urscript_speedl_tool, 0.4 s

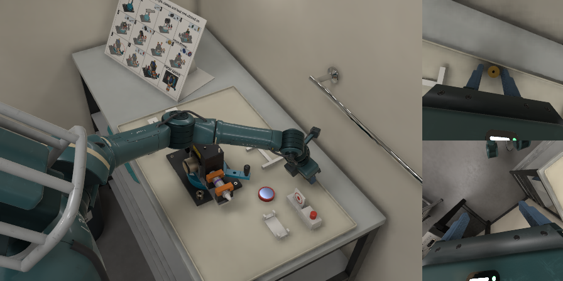R 13 768 211, 0 100 0, 2 0 100, 110. L 285 1064 878, 35 91 24, 56 0 -83, 40. Base. Camera 1935, 0 72 69, 100 0 0

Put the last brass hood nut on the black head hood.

speedl(in_tool([0.000, 0.000, 0.000, 0.00, 0.00, 0.00]), a=5) # right
rq_move(0) # right
speedl(in_tool([-0.002, 0.000, 0.006, 0.01, -0.01, 0.00]), a=5) # left
rq_move(254) # left
set_base([0.000, 0.000, 0.000])
